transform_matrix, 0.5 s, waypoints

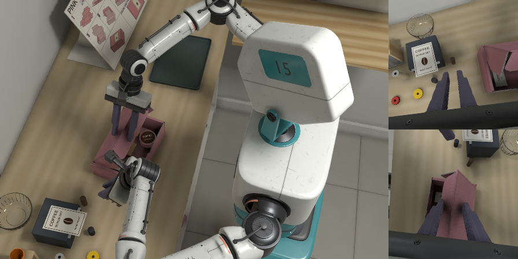R 524 -42 997, 7 37 -92, 100 -7 5, 42. L 503 150 987, 54 -3 -84, -6 -100 0, 18. Base. Camera 83 718 2399, 14 -51 -85, -95 -30 2
right matrix: 0.048 0.996 0.070 0.524 0.925 -0.071 0.374 -0.042 0.378 0.047 -0.925 0.997; gripper: 0.042
left matrix: 0.839 -0.062 0.540 0.503 -0.054 -0.998 -0.031 0.150 0.541 -0.003 -0.841 0.987; gripper: 0.018
base: 0.000 0.000 0.000

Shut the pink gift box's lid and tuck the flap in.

right matrix: 0.034 0.991 0.132 0.517 0.941 -0.076 0.330 -0.041 0.337 0.113 -0.935 0.991; gripper: 0.041
left matrix: 0.849 -0.124 0.513 0.503 -0.133 -0.991 -0.020 0.157 0.511 -0.051 -0.858 0.989; gripper: 0.035
